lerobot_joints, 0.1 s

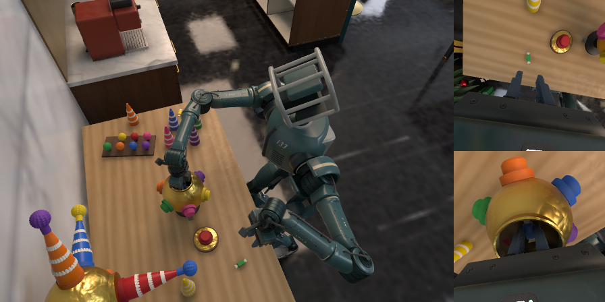R joints 100 7 -96 68 -79 90 -90, 520 2 176, -1 0 -100, -50 -87 0, 19. L joints 125 85 -94 130 103 -101 46, 334 338 268, 24 -1 -97, -1 -100 1, 29. Torso joints 334. Base. Camera 530 688 1334, -17 -56 -81, -95 30 -1
{"right_j1.pos": 100.1, "right_j2.pos": 7.2, "right_j3.pos": -95.6, "right_j4.pos": 67.9, "right_j5.pos": -78.8, "right_j6.pos": 90.0, "right_j7.pos": -89.8, "right_grip.pos": 17, "left_j1.pos": 125.2, "left_j2.pos": 85.5, "left_j3.pos": -94.4, "left_j4.pos": 130.1, "left_j5.pos": 102.5, "left_j6.pos": -101.2, "left_j7.pos": 45.5, "left_grip.pos": 26, "t1.pos": 334.5, "forward.pos": 0.0, "left.pos": 0.0, "turn_left.pos": 0.0}

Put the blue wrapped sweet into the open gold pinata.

{"right_j1.pos": 98.5, "right_j2.pos": 7.4, "right_j3.pos": -96.5, "right_j4.pos": 68.6, "right_j5.pos": -80.0, "right_j6.pos": 88.3, "right_j7.pos": -89.4, "right_grip.pos": 15, "left_j1.pos": 125.2, "left_j2.pos": 85.5, "left_j3.pos": -94.4, "left_j4.pos": 130.1, "left_j5.pos": 102.5, "left_j6.pos": -101.2, "left_j7.pos": 45.5, "left_grip.pos": 26, "t1.pos": 334.5, "forward.pos": -0.2, "left.pos": 0.0, "turn_left.pos": 0.0}
